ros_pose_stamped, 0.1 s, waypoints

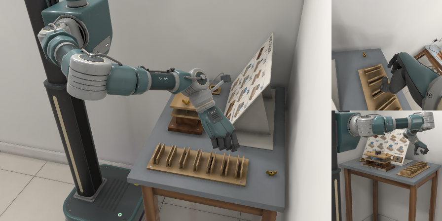R 632 -219 882, 16 8 -98, 71 -70 6, 19, tips 17 23 106, 17 71 107, 6 44 74, -10 40 66, -21 40 59. Base. Camera 730 -985 1540, -29 77 -56, 95 32 -5
pose: {position: {x: 0.6315, y: -0.2194, z: 0.8820}, orientation: {x: -0.918, y: -0.386, z: -0.090, w: 0.006}}
gripper: {position: 0.0189}
thumb: {thumb_x: 0.0170, thumb_y: 0.0232, thumb_z: 0.1064}
index: {index_x: 0.0168, index_y: 0.0707, index_z: 0.1074}
middle: {middle_x: 0.0062, middle_y: 0.0436, middle_z: 0.0741}
ring: {ring_x: -0.0099, ring_y: 0.0401, ring_z: 0.0658}
little: {little_x: -0.0212, little_y: 0.0395, little_z: 0.0594}
base: {forward: 0.0000, left: 0.0000, turn_left: 0.000}

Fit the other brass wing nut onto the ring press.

pose: {position: {x: 0.6850, y: -0.2356, z: 0.8642}, orientation: {x: -0.925, y: -0.371, z: -0.083, w: 0.000}}
gripper: {position: 0.0198}
thumb: {thumb_x: 0.0170, thumb_y: 0.0232, thumb_z: 0.1063}
index: {index_x: 0.0163, index_y: 0.0706, index_z: 0.1082}
middle: {middle_x: 0.0062, middle_y: 0.0436, middle_z: 0.0729}
little: {little_x: -0.0217, little_y: 0.0397, little_z: 0.0588}
base: {forward: -0.0007, left: 0.0003, turn_left: 0.000}
